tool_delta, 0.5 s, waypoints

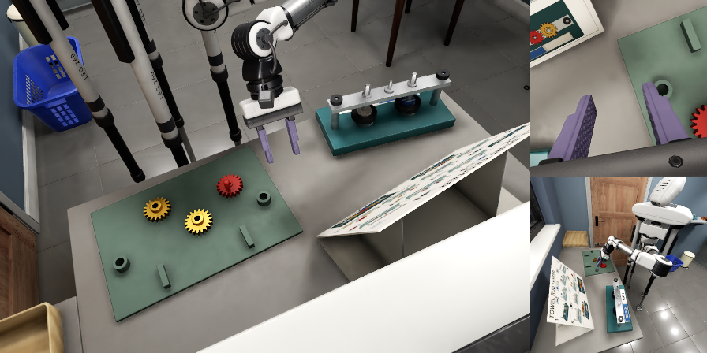R -25 614 512, 17 86 -48, -95 1 -32, 46. Camera 1580, -8 80 59, 100 10 0

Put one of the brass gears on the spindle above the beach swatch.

R477699542464498563500
